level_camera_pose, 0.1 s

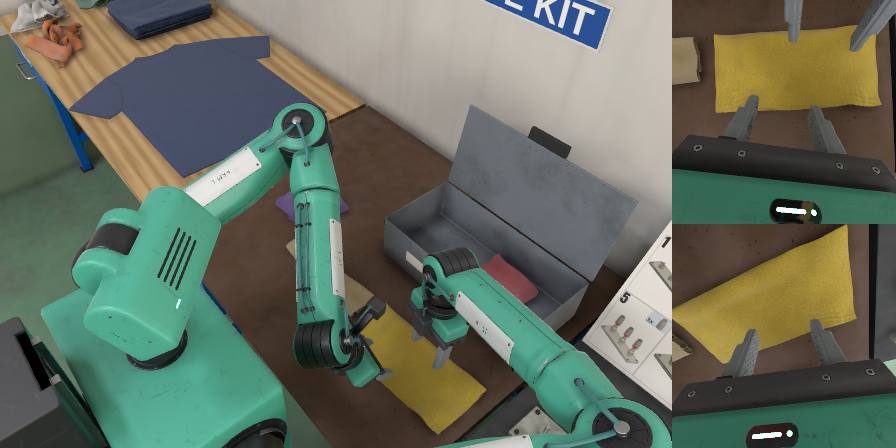R 154 922 572, -9 99 -8, 46 -3 -89, 60. L 55 925 554, 44 82 37, 49 12 -86, 58. Base. Camera 1012, -1 71 70, 100 2 0
R539731393491599492546497411060 L514731389544582537549512414058 B500500500

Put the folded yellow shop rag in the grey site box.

R537731396490599491555498417060 L516732387546580539557506418061
